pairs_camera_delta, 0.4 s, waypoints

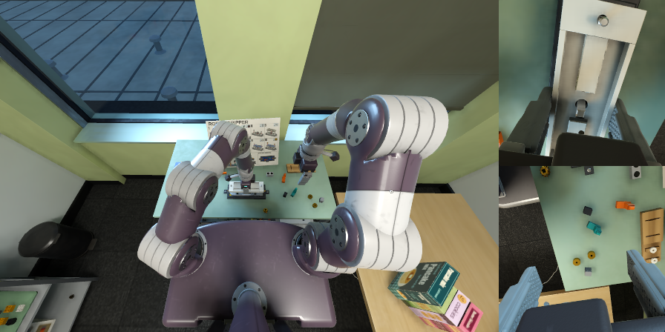R 211 23 695, 0 53 85, 0 -85 53, 94. L -17 114 919, 0 53 85, 0 85 -53, 60. Base. Head 0 58. Camera 915, 0 -53 -85

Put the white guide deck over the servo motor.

R: position x=+0 y=+0 z=+0 grip=+1 | L: position x=-1 y=+1 z=+1 rotation rx=-0.1 ry=+0.0 rz=+0.0 grip=+12 | base forward=+0 left=+0 turn_left=+0.0
